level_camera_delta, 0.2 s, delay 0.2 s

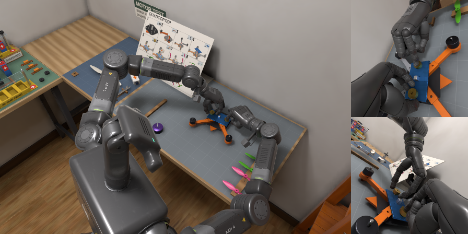R 233 889 754, -34 79 50, -46 -61 65, 0, tips 21 44 80, 17 50 125, 6 43 74, -10 40 66, -22 39 60. L 166 889 799, 0 100 0, -100 0 -1, 27, tips 15 -26 125, 23 -68 126, 6 -67 125, -10 -40 65, -21 -39 59. Base. Camera 935, 0 76 65, 100 0 0

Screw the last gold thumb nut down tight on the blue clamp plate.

R499515502498500499500t500500500i499503500m500500500r500500500l500499500 L501501500500421500499t500500500i500500500m500500500r500499500l500500500 B500500500
